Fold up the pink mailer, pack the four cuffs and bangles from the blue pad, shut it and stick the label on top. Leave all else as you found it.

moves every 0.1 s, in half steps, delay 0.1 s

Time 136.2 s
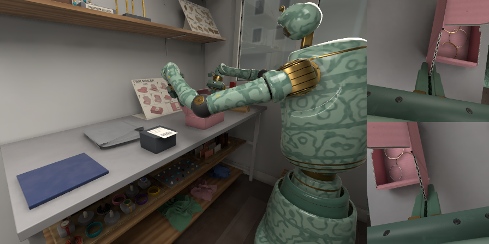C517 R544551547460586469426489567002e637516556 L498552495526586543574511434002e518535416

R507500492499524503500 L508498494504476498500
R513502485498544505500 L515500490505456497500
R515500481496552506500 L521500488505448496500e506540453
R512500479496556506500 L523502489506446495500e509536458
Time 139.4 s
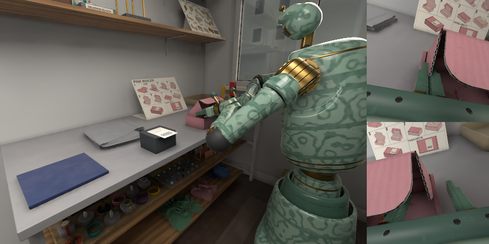C517 R549562528430531564568502573067e628524549 L518563491428530563565498576002e529560392

R506498495
R536496465e520560495
R567492445e545612487
R577490489e570576506
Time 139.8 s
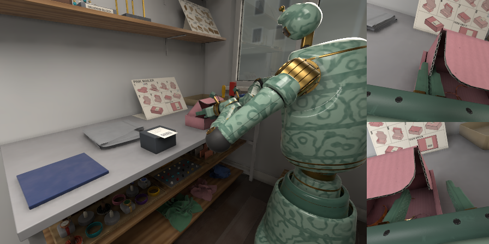C517 R555562523430532564568501574067e630529549 L518563491428530563565498576002e529560392

R569488542504498498500e582500536
R549476550505490482500e565442546
R526460532506482466500e539414539
R509448514509478454500e516404528
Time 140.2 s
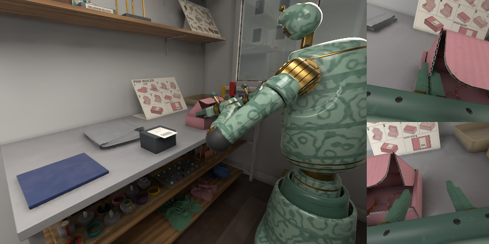C517 R567557529430537561563494577067e645533555 L518563491428530563566498576002e529560392

R497444504509474449500
R495446498508472447500
R495446498507472446500
R491446495508472447500
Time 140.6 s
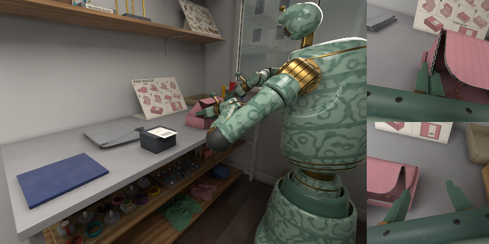C517 R567547529435556551542470586067e647512559 L518563491428530563566498575002e529560392

R488450493509470449500
R477462485508466452500
R465474475507462454500
R452486465507458459500
